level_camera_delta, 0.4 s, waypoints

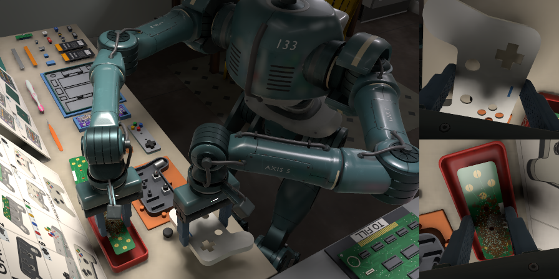R -155 678 541, -1 100 0, -87 -1 -50, 39. L 23 652 515, -1 100 -1, -85 -1 -53, 77. Base. Camera 725, 3 64 77, 100 -5 0

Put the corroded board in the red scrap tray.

R501514500500498500490 L500500500500500500490 B500500500
